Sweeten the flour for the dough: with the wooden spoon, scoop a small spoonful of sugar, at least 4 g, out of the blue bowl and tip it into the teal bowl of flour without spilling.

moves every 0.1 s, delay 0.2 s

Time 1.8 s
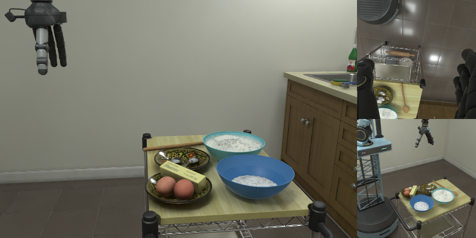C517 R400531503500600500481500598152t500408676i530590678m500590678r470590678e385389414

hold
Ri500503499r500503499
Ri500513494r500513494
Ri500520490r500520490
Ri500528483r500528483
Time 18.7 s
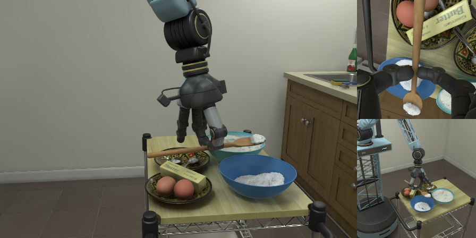C517 R518573434520597489468517593003t500484657i530626656m500510659r470626655e442415406

R491499545
R491499545501500500500
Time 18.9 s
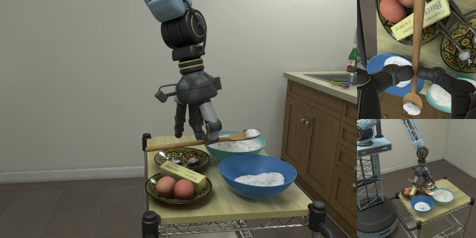C517 R516573443521597489469518593003t500484657i530626656m500510659r470626655e441416410

R492498541503501503500
R493498538506501505500
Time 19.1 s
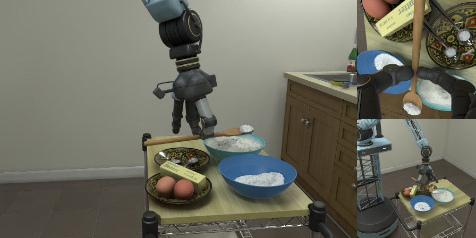C517 R515573452521597489468518593003t500484657i530626656m500510659r470626655e439418415

R495498530510500508500
R496498522514500511500
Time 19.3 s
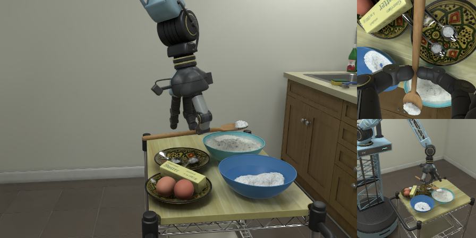C517 R513572461519598490469516594003t500484657i530626656m500510659r470626655e439420418

R498498512516501512500e527505462
R500498505517502512500e528507458
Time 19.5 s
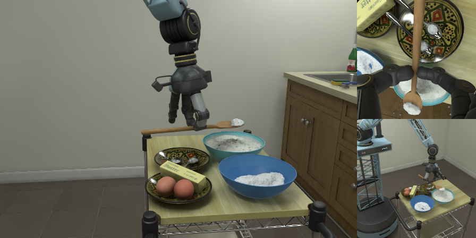C517 R511572468514599495469509594003t500484657i530626656m500510659r470626655e442421416

R501497503517502512500
R502497501517502513500
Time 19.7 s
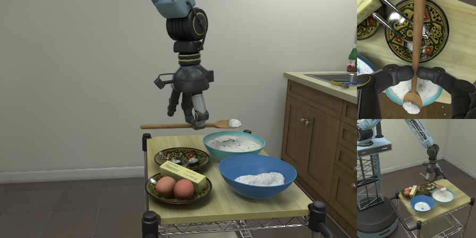C517 R511572472506600506469497595003t500484657i530626656m500510659r470626655e447422409

R503498499517503513500
R502498500517504513500
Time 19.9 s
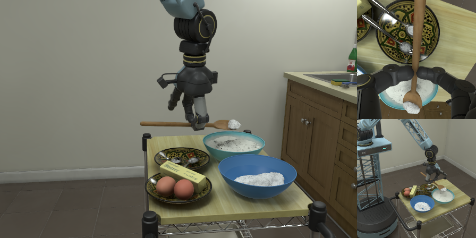C517 R510571473499599516471484594003t500484657i530626656m500510659r470626655e453424400

R502498501517504513500
R502498501517504513500
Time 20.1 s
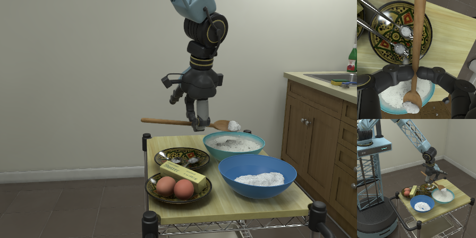C517 R511571473490596527475471592003t500484657i530626656m500510659r470626655e459428390

R503499500517505513500
R503498501516505513500
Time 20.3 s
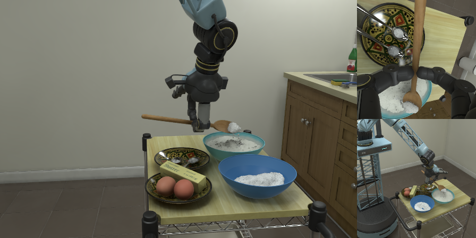C517 R511570474483591538480459589003t500484657i530626656m500510659r470626655e465432381

R503498501516506513500
R503499501516506512500
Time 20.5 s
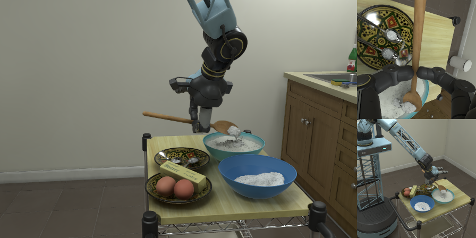C517 R511570475477584548487448584003t500484657i530626656m500510659r470626655e470439372

R502500500513505510500
R502499500509504507500
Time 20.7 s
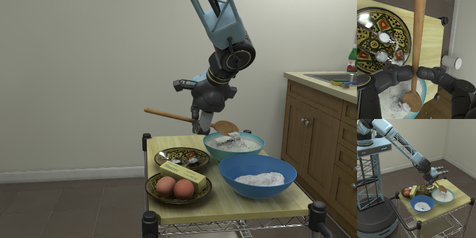C517 R512569475472577558495439579003t500484657i530626656m500510659r470626655e474446364

R501499501505502504500
hold
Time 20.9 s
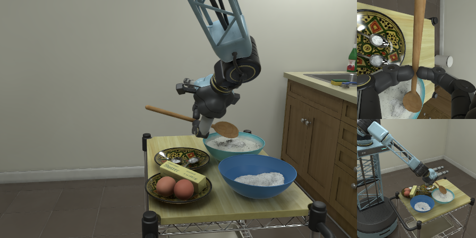C517 R512569475469568566503431573003t500484657i530626656m500510659r470626655e477453356

hold
hold
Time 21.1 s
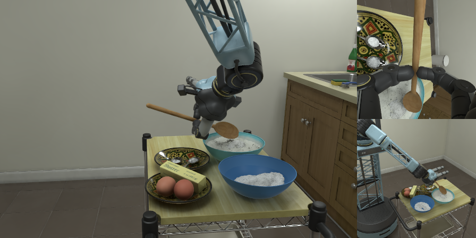C517 R512569476468565569506429570003t500484657i530626656m500510659r470626655e478456354

hold
R499499504498499496500
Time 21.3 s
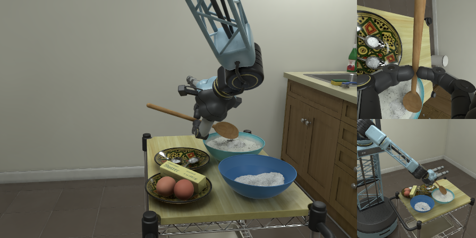C517 R512569476468564569507428570003t500484657i530626656m500510659r470626655e478456353

R498498510494498493500
R496497517491496489500
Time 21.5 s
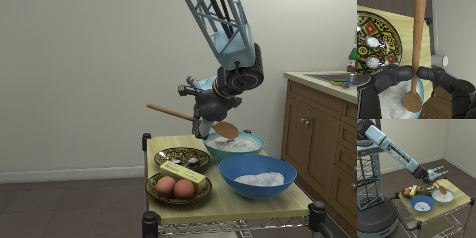C517 R512569476468564569507428570003t500484657i530626656m500510659r470626655e478456353

R495498520489496487500
R496499522487496486500
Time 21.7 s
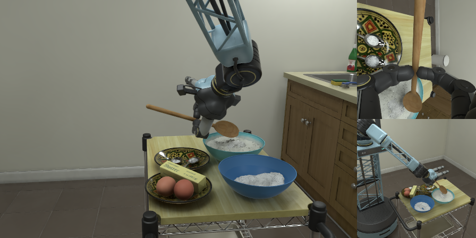C517 R512569477470568567503431572003t500484657i530626656m500510659r470626655e477453357

R496499522486496486500
R495500525485496486500
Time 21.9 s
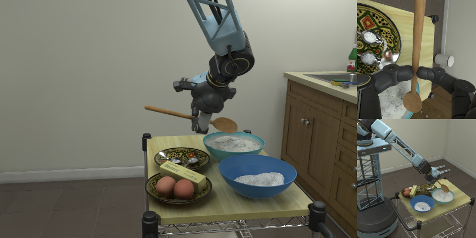C517 R511569481474575561494436577003t500484657i530626656m500510659r470626655e475447365

R495502525485497487500e475477558
R495502526485497487500e475484556
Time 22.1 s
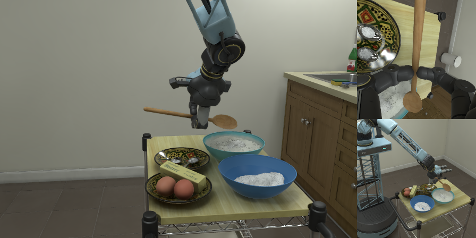C517 R511569486480583553487444582003t500484657i530626656m500510659r470626655e471441376

R496504526484498488500e475490557
R496506527484498488500e473495559
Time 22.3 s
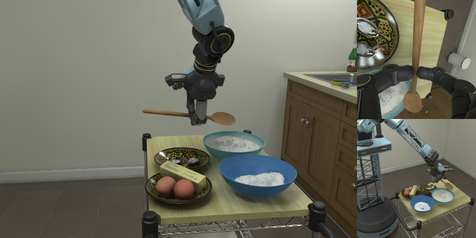C517 R510569491486589543480455587003t500484657i530626656m500510659r470626655e466436388

R495510528484498487500e474501559
R495518526484499487500e478510556
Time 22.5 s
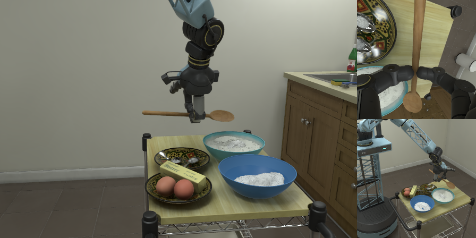C517 R509570496493594534475466591003t500484657i530626656m500510659r470626655e461434398

R496525524486500489500e484519551
R497534516490500492500e491524540
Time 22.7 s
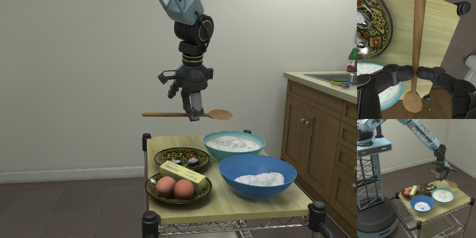C517 R508572501500597523471478593003t500484657i530626656m500510659r470626655e456434410

R498538509495500495500
R500539502498500497500
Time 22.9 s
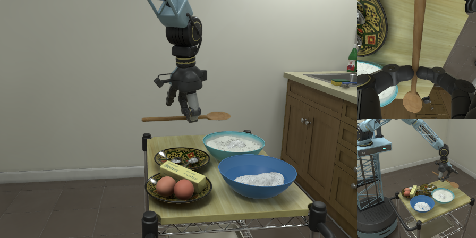C517 R508577506508599513470490595003t500484657i530626656m500510659r470626655e453438420

R500536500
R499528499
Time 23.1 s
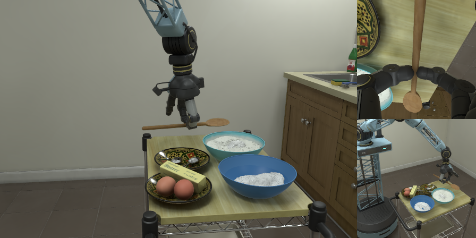C517 R507585508511599509470495595003t500484657i530626656m500510659r470626655e452443426

R500519499
R500513498
